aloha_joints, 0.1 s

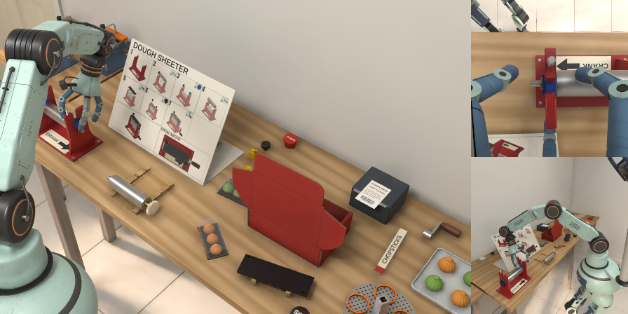R joints 18 42 74 17 82 -38, 489 -99 963, -30 37 -88, 94 27 -21, 89, tips 0 -51 146, 38 22 147, -55 32 147. Torso joints 282. Base. Camera -907 -422 2076, 72 -8 -69, -11 -99 0
[0.320, 0.737, 1.290, 0.297, 1.426, -0.662, 0.63, 0.000, -0.051, 0.146, 0.038, 0.022, 0.147, -0.055, 0.032, 0.147, 0.282, 0.000, 0.000, 0.000]

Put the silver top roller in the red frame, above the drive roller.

[0.320, 0.728, 1.288, 0.297, 1.436, -0.659, 0.60, 0.000, -0.049, 0.146, 0.042, 0.025, 0.146, -0.045, 0.026, 0.147, 0.282, 0.000, 0.000, 0.000]
